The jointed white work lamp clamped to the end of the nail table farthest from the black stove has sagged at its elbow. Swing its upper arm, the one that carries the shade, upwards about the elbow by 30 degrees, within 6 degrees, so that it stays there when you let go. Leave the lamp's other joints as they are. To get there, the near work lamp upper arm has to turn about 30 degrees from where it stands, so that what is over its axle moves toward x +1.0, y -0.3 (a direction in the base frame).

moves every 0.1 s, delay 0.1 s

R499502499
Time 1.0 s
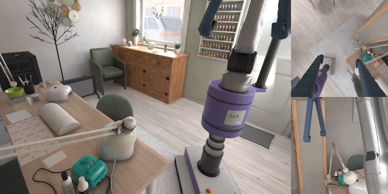C526 R572510373500600500400500499190e630418463

R495504500499501500500
R489507501498503500495
R478512504497505501500
R466519507495508501491
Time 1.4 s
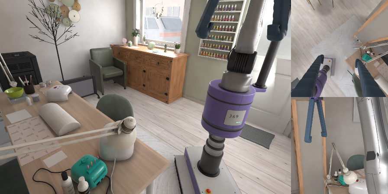C526 R567513374500600497400500503185e629418465

R458523509493510502500
R454525510492511502487
R455525510492512503500
R454526509492512504484
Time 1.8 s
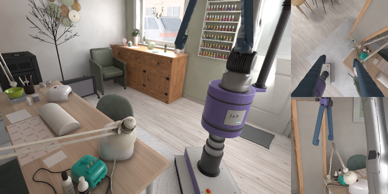C526 R549523379498599486402501519163e626417471

R454526509492511504500
R454526509493511503481
R453527509493511504500
R454528508493511504480
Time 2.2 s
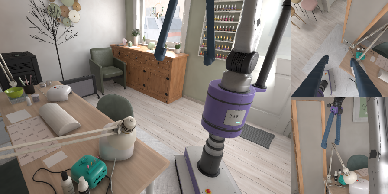C526 R529534384492597476406501535129e622417475

R456527507493511504500
R454528507493511504480
R454529506493511503500
R456529505493512503484
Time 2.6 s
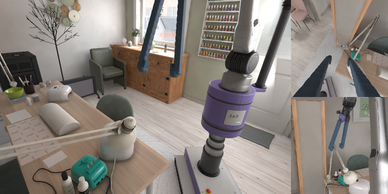C526 R510545388485593467413504549093e614419476

R455531504493512503500
R456531503493511504491
R457532502494511504500
R457533500494511503500
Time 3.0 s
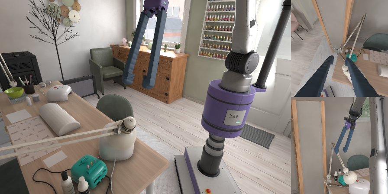C526 R488559391476589460423508564070e604422476

R458535498493511503500
R459537497493510503500
R461537495494510503500
R463539491494510503497
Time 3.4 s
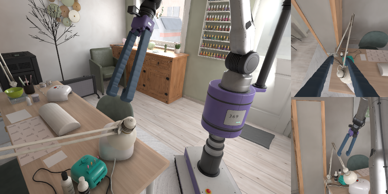C526 R471574390468584456433513573070e591429473

R465541488495508503500
R469540486497505502500
R475536485498503502500
R481532484
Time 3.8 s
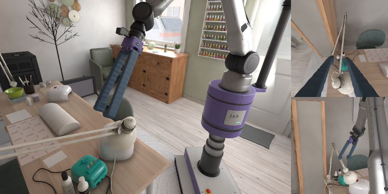C526 R459590386464582455438515577067e577438467

R488523487
R493515490
R496508494
hold
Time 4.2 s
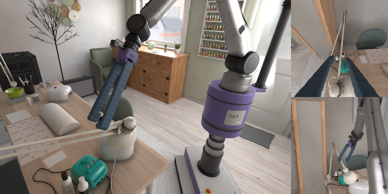C526 R456595383463581455438515577067e572442464

hold
hold
hold
hold
R500503498
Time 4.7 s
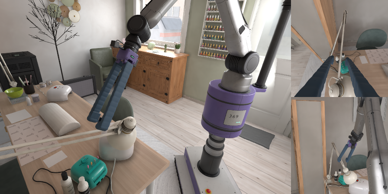C526 R456595382463581455438514577067e572442464

R500504498
R499504498
hold
hold
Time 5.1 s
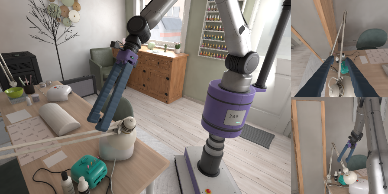C526 R456596382463581455438515577067e572443463

R497506498500500500494
R495510497500500500482
R492516495501500499500
R490518493501500500489
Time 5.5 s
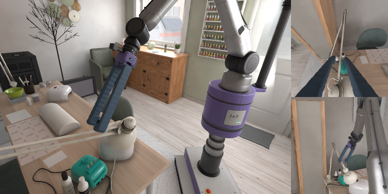C526 R454599381463582455438515577049e569445462

R489519492
R491518492500500500496
R494514494
R496509495
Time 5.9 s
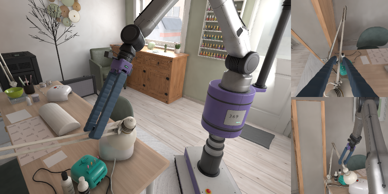C526 R450606378464582456438514577034e564451459

R498505497
hold
hold
R500502499500500500466
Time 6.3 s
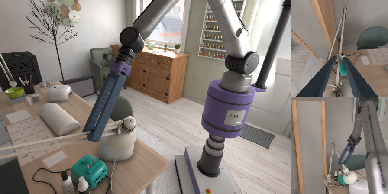C526 R450607378463582456438514577034e563451459

R500502499
hold
hold
R500501499
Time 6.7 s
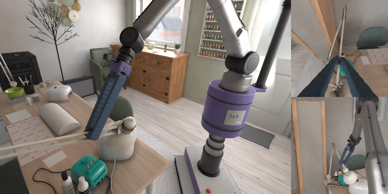C526 R450607378463582456438514577007e563451459

R500499500501500500500
R500496501502500500500
R501489502503500500500
R500481503504500500500
R500473504505499500500
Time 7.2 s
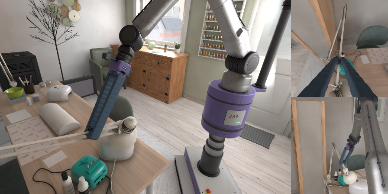C526 R450605378465584459439512578007e565450458

R499469504505499500500
R500465503505499500500
R500461502506499500500
R500459501506499499500
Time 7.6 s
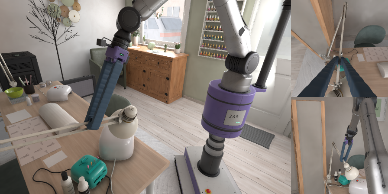C526 R451593381468590471439504579007e570447456

R499460499505500500500
R499460497505500500500
R499459496505500500500
R498460495505500500500
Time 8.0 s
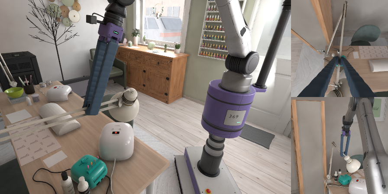C526 R451574382473595486439494579007e570449450

R497460494505499500500
R497461492505500500500
R497462492505500500500
R497467492504500501500
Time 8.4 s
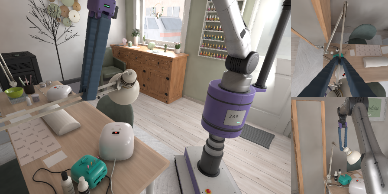C526 R451560380477597497438488578007e565458441

R497472492503500501500
R497479493501500501500
R498486495500500502523
R499491497
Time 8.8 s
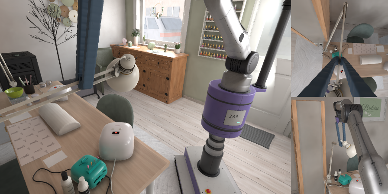C526 R450551378479598504437484576008e560467435

hold
hold
R500503497500500500540
R502495497500500500540
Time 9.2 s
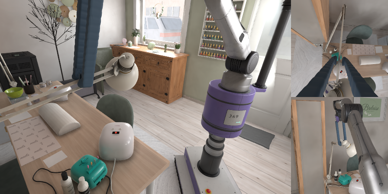C526 R449549378477597503438483577036e561466436

R503488499499500501540
R506476499497499503540
R510463499496499504540
R511456499496499505540
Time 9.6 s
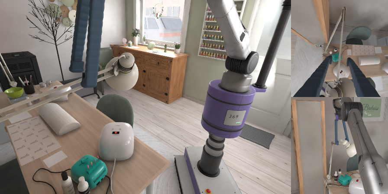C526 R452538377473596500438483577118e567458439

R509458498496499505540
R508467497496499504540
R505478499497499502533
R501491499
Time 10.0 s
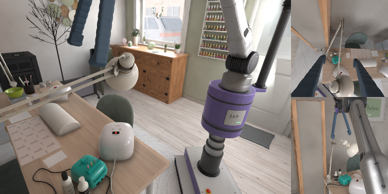C526 R456522377467594494438483577190e576447444

R500499498500500500500
R499502498
hold
hold
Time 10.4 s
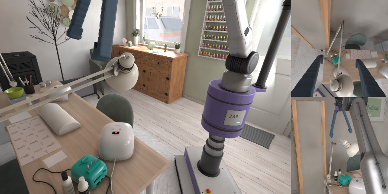C526 R456522376467594494438483577190e576447444

hold
hold
hold
hold
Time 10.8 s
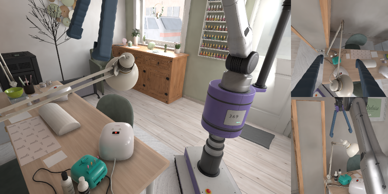C526 R456522376467594494438483577190e576447444

hold
R500502499
hold
hold
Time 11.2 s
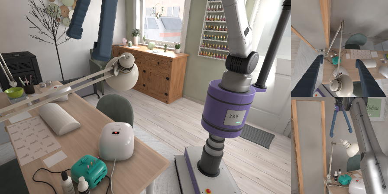C526 R456522377467594494438483577190e576447444

hold
hold
hold
hold
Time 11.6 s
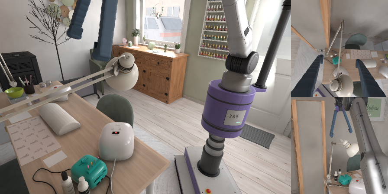C526 R456522376467594494438483577190e576447444

done
